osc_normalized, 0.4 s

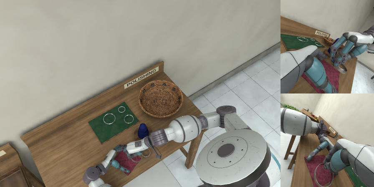R 554 115 69, 16 21 -96, 57 77 27, 0, tips 20 48 154, 30 63 155, 5 62 154. L 569 135 21, -47 -71 -53, -80 60 -10, 119, tips 23 16 151, 30 -130 153, 5 -134 154. Base. Camera -5 421 1619, 46 -34 -82, -63 -78 -4

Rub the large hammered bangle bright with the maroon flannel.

[0.000, 0.000, 0.000, 0.000, 0.000, 0.000, 1.00, 0.000, 0.000, 0.000, 0.000, 0.000, 0.000, 0.000, 0.000, 0.000, -0.001, 0.000, -0.030, 0.000, 0.000, 0.000, -1.00, 0.008, -0.033, 0.016, 0.000, 0.000, 0.000, 0.002, 0.008, 0.007, 0.000, 0.000, 0.000]
